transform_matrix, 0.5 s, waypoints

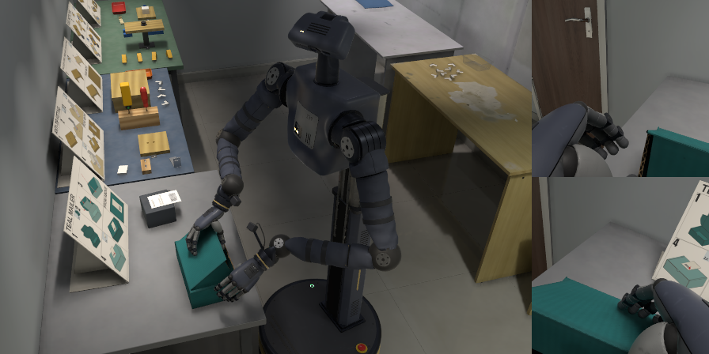R 475 8 123, 11 36 -92, 99 -15 5, 77, tips 16 4 125, 21 94 126, 4 98 125, -12 99 121, -28 94 108. L 492 151 93, 51 -43 -74, -79 -57 -21, 31, tips 16 -24 124, 21 -70 125, 4 -70 125, -12 -71 122, -28 -73 109. Base. Camera 889 1215 1327, -37 -72 -59, -89 47 -1
right matrix: 0.122 0.987 0.106 0.475 0.918 -0.153 0.365 0.008 0.376 0.053 -0.925 0.123; gripper: 0.077; thumb: 0.016 0.004 0.125; index: 0.021 0.094 0.126; middle: 0.004 0.098 0.125; ring: -0.012 0.099 0.121; little: -0.028 0.094 0.108
left matrix: 0.335 -0.793 0.509 0.492 -0.698 -0.571 -0.432 0.151 0.633 -0.210 -0.745 0.093; gripper: 0.031; thumb: 0.016 -0.024 0.124; index: 0.021 -0.070 0.125; middle: 0.004 -0.070 0.125; ring: -0.012 -0.071 0.122; little: -0.028 -0.073 0.109
base: 0.000 0.000 0.000

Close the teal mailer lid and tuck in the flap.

right matrix: 0.094 0.977 0.193 0.473 0.924 -0.158 0.347 0.007 0.369 0.146 -0.918 0.109; gripper: 0.061; thumb: 0.015 0.009 0.125; index: 0.021 0.093 0.126; middle: 0.004 0.095 0.126; ring: -0.013 0.096 0.122; little: -0.028 0.093 0.108
left matrix: 0.338 -0.797 0.501 0.490 -0.703 -0.568 -0.428 0.150 0.626 -0.207 -0.752 0.085; gripper: 0.048; thumb: 0.006 -0.007 0.124
